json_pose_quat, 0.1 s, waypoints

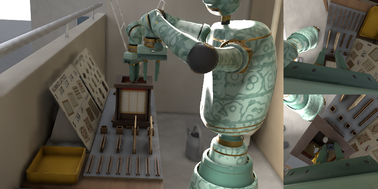R 476 16 1007, 0 1 -100, 53 85 0, 24. L 400 271 1080, 1 -1 -100, 100 4 1, 30. Base. Camera 397 1537 1415, 3 -95 -31, -100 -4 4
{"right": {"position": [0.476, 0.016, 1.007], "rotation": [0.002, -0.275, -0.961, -0.003], "gripper": 0.024}, "left": {"position": [0.400, 0.271, 1.080], "rotation": [0.005, 0.694, 0.720, 0.000], "gripper": 0.030}, "base": [0.000, 0.000, 0.000]}

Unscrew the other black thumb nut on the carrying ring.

{"right": {"position": [0.477, 0.016, 1.008], "rotation": [0.001, 0.075, -0.997, -0.003], "gripper": 0.020}, "left": {"position": [0.401, 0.271, 1.080], "rotation": [0.006, 0.690, 0.724, 0.000]}, "base": [0.000, 0.000, 0.001]}
